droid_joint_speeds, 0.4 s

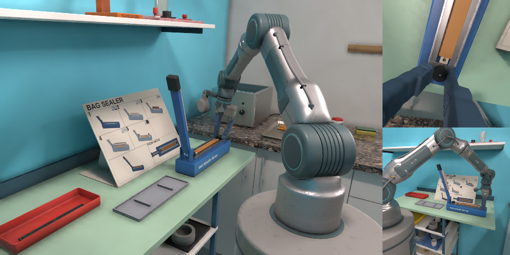R joints -12 45 81 7 49 37, 676 158 76, 6 11 -99, 49 86 13, 23. Torso joints 245. Base. Camera -635 306 514, 96 -2 -30, -1 -100 4

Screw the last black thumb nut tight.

[-0.01, -0.01, 0.01, -0.05, -0.04, 0.48, 0.84, 0.000, 0.000, 0.000, 0.000]
